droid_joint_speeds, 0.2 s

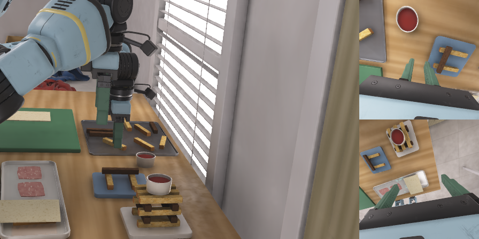R joints 155 56 -90 101 -63 114 -129, 434 -315 278, 0 0 -100, -1 -100 0, 110. L joints 130 20 -92 95 100 -91 75, 501 52 86, 1 0 -100, 2 -100 0, 27. Torso joints 374. Base. Camera 378 -1411 589, 18 94 -28, 98 -16 10

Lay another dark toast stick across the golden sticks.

[0.03, -0.02, 0.01, -0.02, 0.01, 0.02, 0.01, 0.00, 0.07, 0.82, -0.07, 0.55, 0.02, -0.02, -0.30, 0.76, -0.009, 0.000, 0.000, 0.00]
